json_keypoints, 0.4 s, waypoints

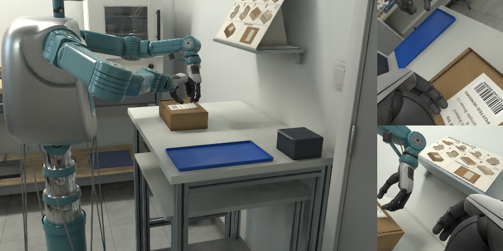R 461 -166 1092, 45 38 -80, 75 32 58, 29, tips 15 25 124, 21 68 125, 4 69 126. L 556 58 1033, -2 24 -97, -4 97 24, 30, tips 15 -24 124, 21 -69 126, 4 -70 125. Base. Camera 42 -1544 1442, 29 91 -30, 96 -30 1
{"right": {"points": [406.1, -211.8, 1188.0, 442.3, -173.5, 1077.4, 479.0, -158.0, 1105.6], "thumb": [15.3, 24.7, 124.1], "index": [21.1, 68.5, 125.0], "middle": [4.1, 68.7, 125.7]}, "left": {"points": [557.7, 28.9, 1149.2, 554.8, 82.1, 1038.7, 556.7, 33.3, 1026.6], "thumb": [15.3, -24.2, 124.5], "index": [21.2, -68.9, 125.7], "middle": [4.2, -69.9, 125.4]}, "base": [0.0, 0.0, 0.000]}

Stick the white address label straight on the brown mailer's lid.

{"right": {"points": [406.3, -210.8, 1188.1, 442.5, -172.5, 1077.6, 479.1, -157.0, 1105.6], "thumb": [15.3, 25.0, 124.0]}, "left": {"points": [558.2, 26.4, 1121.8, 556.0, 79.8, 1011.4, 557.9, 30.7, 999.2], "thumb": [15.5, -24.4, 124.9], "index": [21.4, -69.6, 125.5], "middle": [4.4, -69.9, 125.3]}, "base": [0.2, -0.1, 0.000]}
